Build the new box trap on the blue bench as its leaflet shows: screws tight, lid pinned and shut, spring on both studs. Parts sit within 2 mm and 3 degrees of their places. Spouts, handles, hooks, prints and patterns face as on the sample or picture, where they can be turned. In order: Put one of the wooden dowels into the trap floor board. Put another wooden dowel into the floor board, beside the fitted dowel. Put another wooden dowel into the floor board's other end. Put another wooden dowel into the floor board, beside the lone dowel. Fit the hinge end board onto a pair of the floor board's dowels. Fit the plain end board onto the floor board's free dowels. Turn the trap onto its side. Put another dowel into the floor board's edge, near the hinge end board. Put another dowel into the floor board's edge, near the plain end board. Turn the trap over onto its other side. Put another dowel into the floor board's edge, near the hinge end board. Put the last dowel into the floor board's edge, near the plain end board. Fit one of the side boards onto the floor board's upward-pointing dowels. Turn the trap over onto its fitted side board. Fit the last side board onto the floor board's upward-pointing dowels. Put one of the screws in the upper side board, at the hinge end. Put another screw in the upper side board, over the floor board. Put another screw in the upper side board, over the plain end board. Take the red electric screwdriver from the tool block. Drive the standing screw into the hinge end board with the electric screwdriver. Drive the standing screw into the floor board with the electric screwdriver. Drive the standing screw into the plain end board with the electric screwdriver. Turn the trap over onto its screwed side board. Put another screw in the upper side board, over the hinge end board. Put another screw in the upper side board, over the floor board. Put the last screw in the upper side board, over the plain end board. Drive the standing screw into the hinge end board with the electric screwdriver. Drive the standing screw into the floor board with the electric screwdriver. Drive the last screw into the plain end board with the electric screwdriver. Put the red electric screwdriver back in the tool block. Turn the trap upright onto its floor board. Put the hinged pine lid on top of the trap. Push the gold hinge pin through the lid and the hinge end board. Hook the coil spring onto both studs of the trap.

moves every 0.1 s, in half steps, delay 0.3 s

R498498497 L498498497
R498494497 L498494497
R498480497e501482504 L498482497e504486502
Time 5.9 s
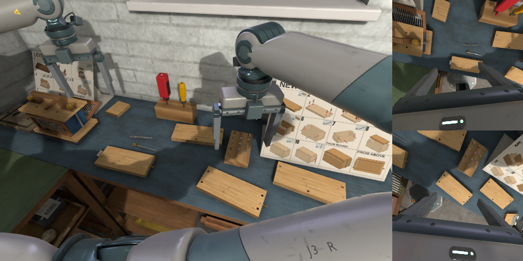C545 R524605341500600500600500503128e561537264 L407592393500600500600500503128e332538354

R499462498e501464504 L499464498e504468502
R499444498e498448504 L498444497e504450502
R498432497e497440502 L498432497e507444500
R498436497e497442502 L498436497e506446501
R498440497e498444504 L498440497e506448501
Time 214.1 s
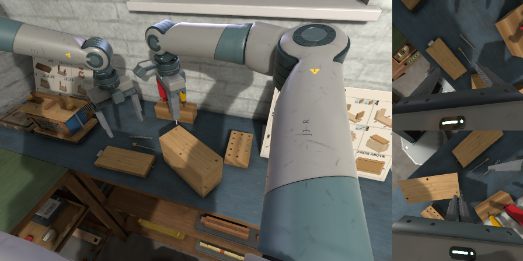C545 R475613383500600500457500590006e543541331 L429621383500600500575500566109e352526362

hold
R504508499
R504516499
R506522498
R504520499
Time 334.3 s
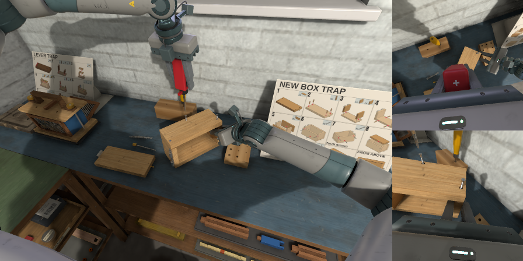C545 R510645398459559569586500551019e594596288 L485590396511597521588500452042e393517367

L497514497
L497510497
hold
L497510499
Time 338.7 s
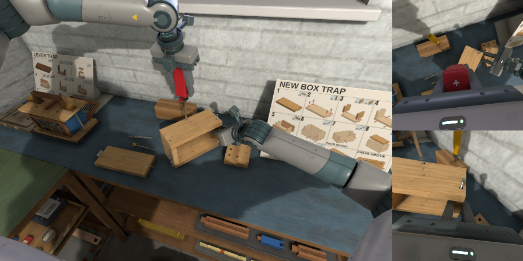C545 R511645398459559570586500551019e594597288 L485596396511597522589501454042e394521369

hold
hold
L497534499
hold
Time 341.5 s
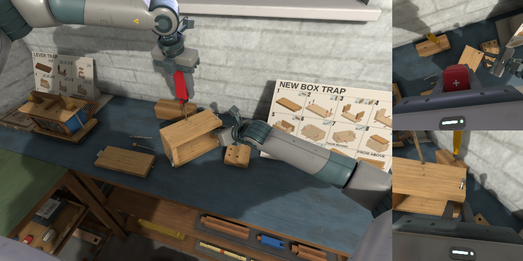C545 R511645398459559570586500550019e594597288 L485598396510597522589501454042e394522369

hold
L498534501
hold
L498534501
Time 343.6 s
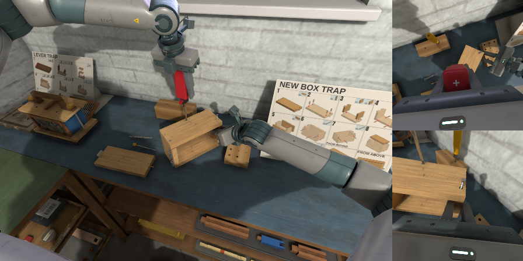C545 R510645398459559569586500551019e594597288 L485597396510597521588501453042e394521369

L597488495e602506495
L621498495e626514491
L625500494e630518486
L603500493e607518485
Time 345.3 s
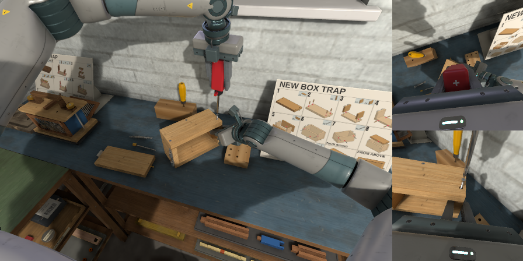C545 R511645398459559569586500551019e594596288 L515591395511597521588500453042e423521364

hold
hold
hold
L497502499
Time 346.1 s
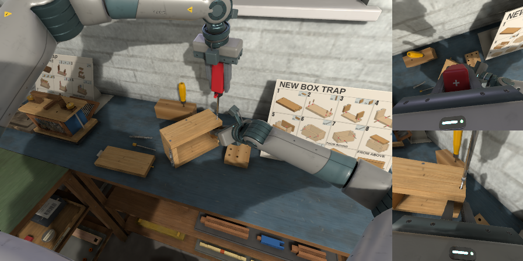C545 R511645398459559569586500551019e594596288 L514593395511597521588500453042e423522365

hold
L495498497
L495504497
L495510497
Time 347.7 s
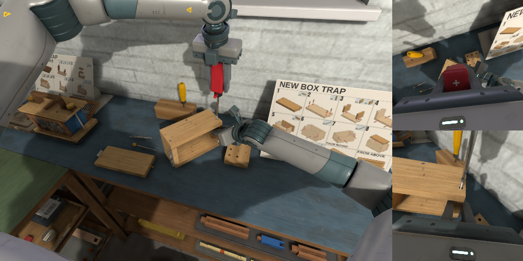C545 R511645398459559569586500551019e594596288 L514593395511597521588500453042e423522365

L497534499
hold
hold
hold
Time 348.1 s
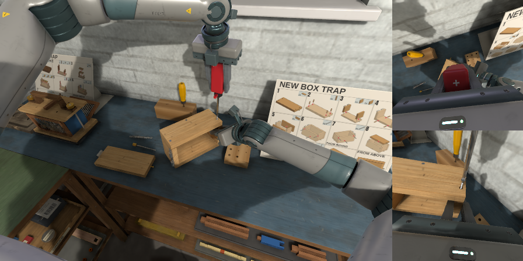C545 R511645398459559569586500551019e594596288 L514593395512597522588500453042e423522365

L496534501
hold
L497534499
hold
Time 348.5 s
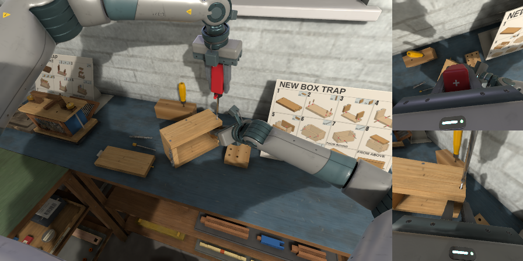C545 R511645398459559569586500551019e594596288 L514593395511597522588500453042e423522365

L497534499498502501500
hold
hold
L498534501
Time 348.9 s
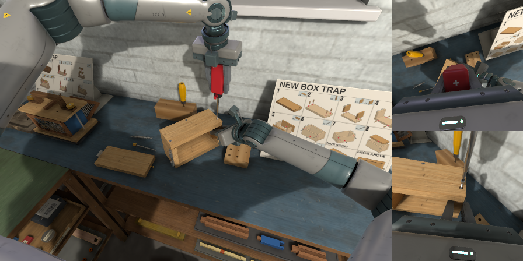C545 R511645398459559569586500551019e594596288 L514594395511597522588500453042e423523365

hold
hold
L497534499
hold
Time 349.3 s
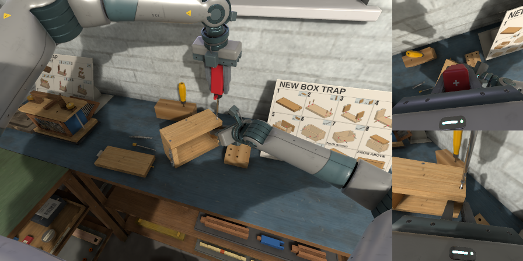C545 R511645398459559570586500551019e594596288 L514594395512597521588500453042e423523365

hold
hold
L497534499
hold
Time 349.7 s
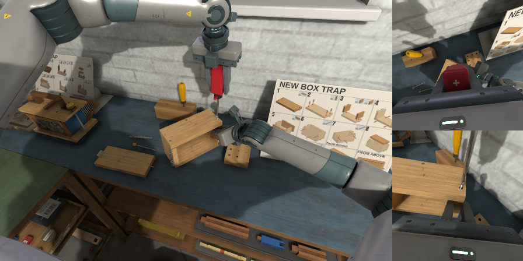C545 R511645398459559570586500551019e594597288 L514595395512597522589500453042e423523365

hold
hold
L498532501
L498532501
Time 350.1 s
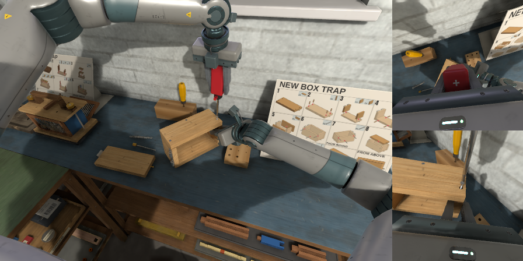C545 R511645398459559570586500550019e594597288 L514595395512597522589500454042e423523365

L497532499
L497532499
L497532499
L497532499
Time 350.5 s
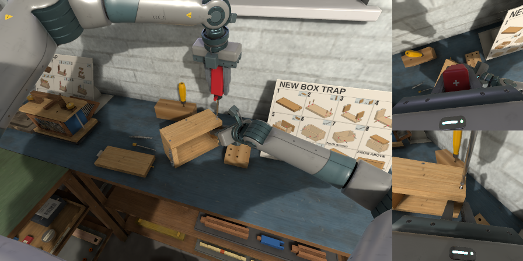C545 R511645398459559570586500550019e594597288 L514595395511597521589500454042e423523366

L497532499
L497532499
L497534499
hold
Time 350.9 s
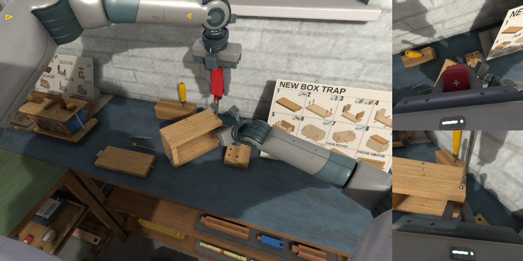C545 R511645398459559570586500550019e594597288 L514596395511597522589500454042e423524366

hold
hold
L498534501
hold
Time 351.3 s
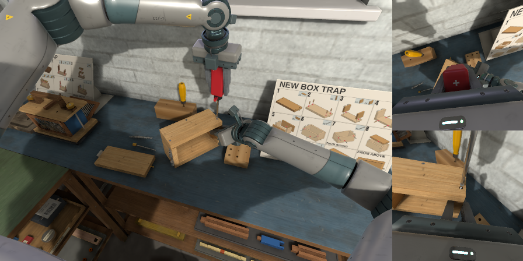C545 R511645398460559570587500550019e594597288 L514596395511597522589500454042e423524366

hold
L497534499
hold
hold
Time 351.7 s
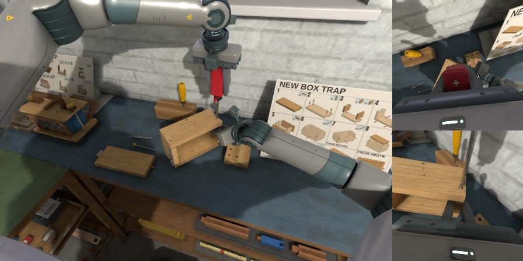C545 R511645398460559570587500550019e594597288 L514596395511597521589500454042e423524366

L497534499
hold
hold
hold
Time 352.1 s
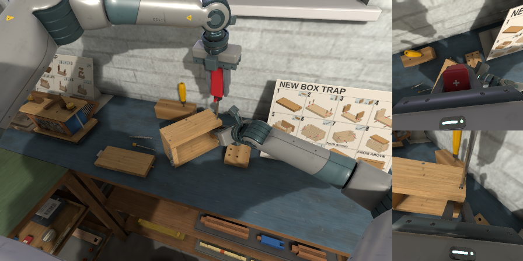C545 R511645398460559570587500550019e594597288 L514597395511597522589500454042e423524366

hold
L497532499
hold
hold
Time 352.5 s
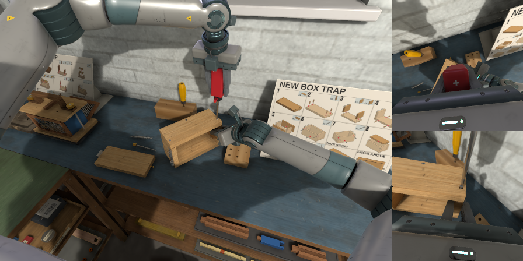C545 R511645398460559570587500550019e594597288 L514597395511597522589500454042e423524366

hold
hold
L497530499
L497532499
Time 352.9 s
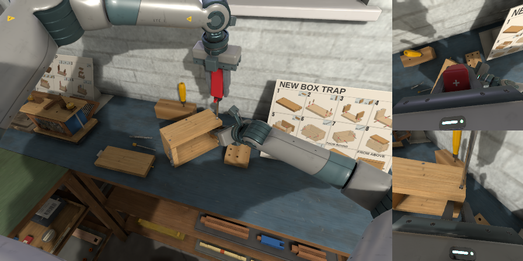C545 R511645398460559570587500550019e594597288 L514597395511597522589500454042e423524366

hold
hold
L497532499
hold
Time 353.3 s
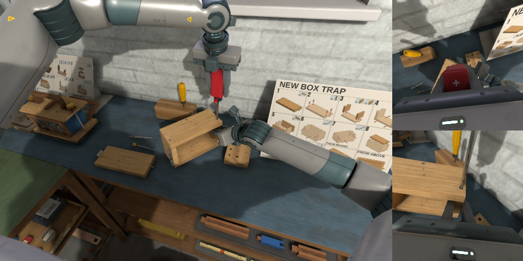C545 R511645398460559570587500550019e594597288 L514598395511597522589500454042e423524366

L497532499
L497532499
L497534499
hold
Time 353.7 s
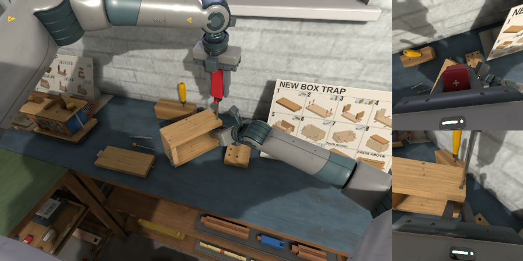C545 R511645398460559570587500550019e594597288 L514598395511597522589500454042e423525366

hold
L497534499
hold
L497534499
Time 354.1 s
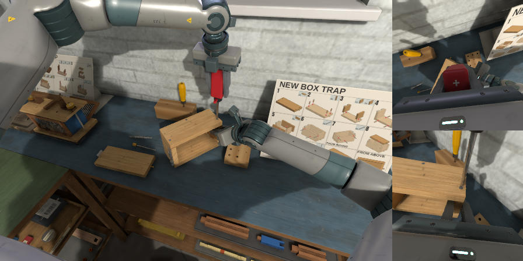C545 R511645398460559570587500550019e594597288 L514598395511597522589500454042e423525366

hold
L497534499
hold
hold
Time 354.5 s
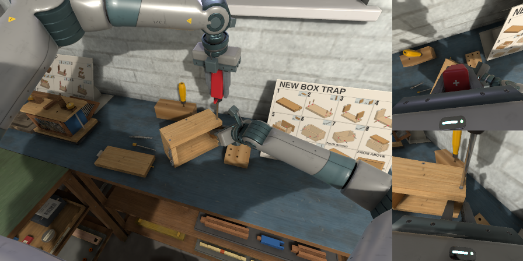C545 R511645398460559570587500550019e594597288 L514598395511597522589500454042e423525366

hold
hold
hold
hold
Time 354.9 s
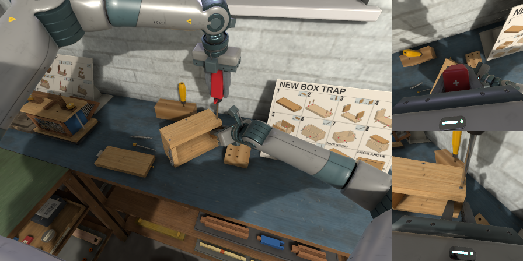C545 R511645398460559570587500549019e594597288 L514598395511597522589500455042e423525366

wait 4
R496482499 L497520499
R496466499 L497502499
R495442497494496502500 L497474499e502488493
R496420495489498504500 L495446497
R490416484475500513500 L484440489
R490432470459504516500e501412529 L468456481499502498500
R491458448443508517500e496418531 L438482479498498501500
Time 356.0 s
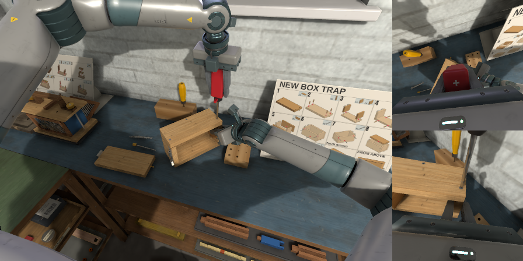C545 R511644398461561569587499549019e594595288 L514597396511597521589500454042e423524366

R493476429432514517500e496428525 L405498481495496504500
R492490408423520515500 L374506496495492504500
R492494395420524512500 L353506509496490506500
R496498381407528512500 L333508544505488515500e393496507
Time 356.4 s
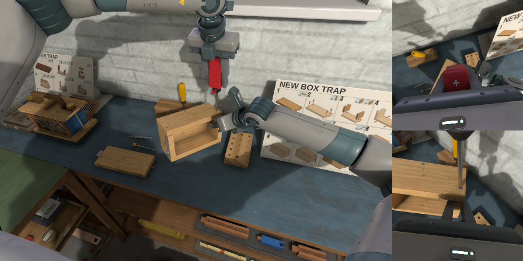C545 R510634394459572556587512547019e594582293 L511588394513596523589499454042e418518364

R508504375401530508500 L329508575513490527490e415490497
R521510375398536503500 L347500598515494531490e446492495
R528518370397536495500 L361492631515496533490e474500498
R503506514515496499500 L520492485500500500490e517500501
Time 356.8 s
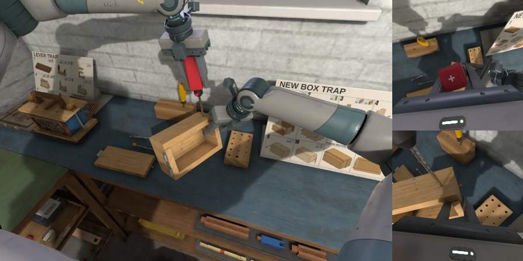C545 R505633380462587531591529530033e592572299 L493589395522596515591485462053e394520368

R501504516517494501500 L512492485500502500490e511500501
L518488460501506504490
L487500487502506512490
L487504494501504510490
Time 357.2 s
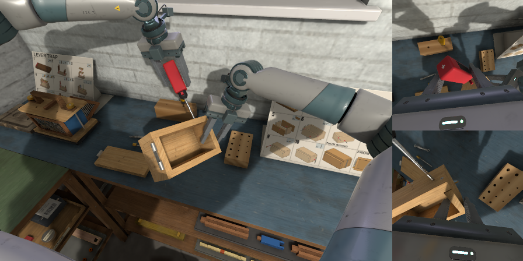C545 R503630367464593501593535509038e587566305 L479593406523596516593483467068e382524370

L487506494499506511490
L489506491498510513490
L489504487498510513490
L489504485498512513490
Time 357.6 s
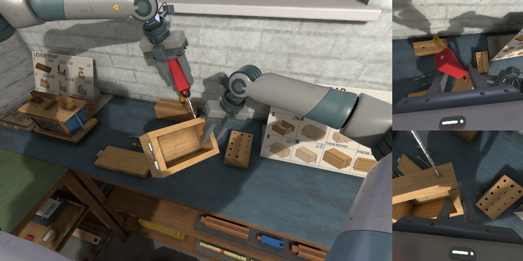C545 R503630369466594510593531519031e587567304 L483591402527595517593479468058e382523369

L485502486499512515500
R509492503 L485502488
hold
hold
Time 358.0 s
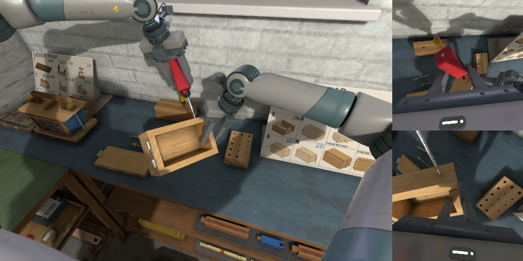C545 R502630369467594510593531519030e587566305 L483591403527594518593479471055e382523369

L483504487497516516490
hold
hold
hold
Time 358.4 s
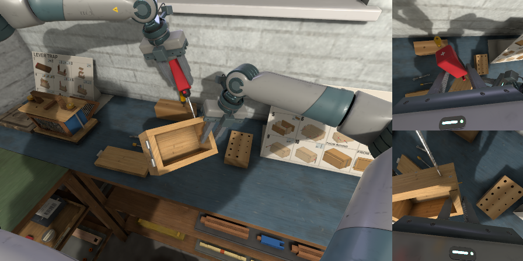C545 R502630370467594510593531519029e587566305 L483591403527594519594479472054e382523369

L484504489498518518500
hold
hold
hold
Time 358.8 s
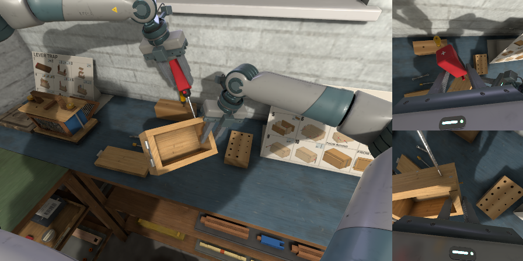C545 R502630369468594510593530519030e586566305 L483591403528594519594478473054e382523369

hold
hold
hold
hold
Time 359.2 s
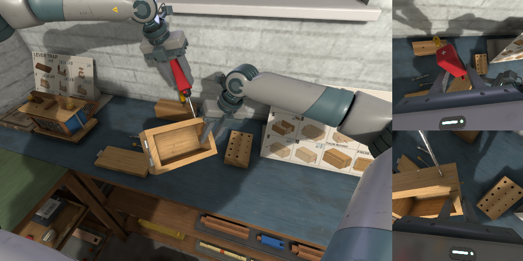C545 R502630370467594510593530519030e587566305 L484591403529594518593477471053e382523369

hold
hold
hold
hold
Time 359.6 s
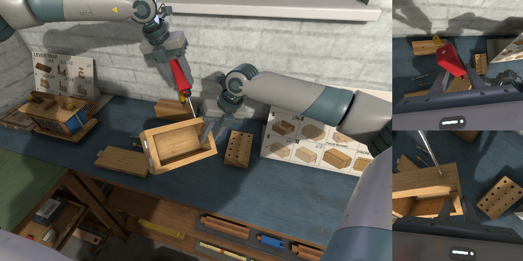C545 R502630370467594510593530519030e586566305 L484591402528594518593477472053e382523369

hold
hold
hold
hold
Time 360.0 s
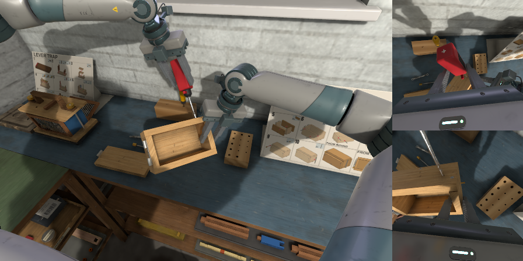C545 R502630370468594510594530519032e586566305 L484591402529594517593477472053e382523369

R513492500494510513500
hold
L481502494503514516490
hold
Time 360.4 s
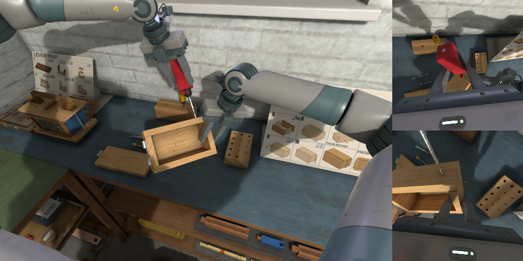C545 R502630370468594509594530518033e586566306 L483591402528595516593477471052e382523369

hold
R510492499
hold
L484502497505512515490
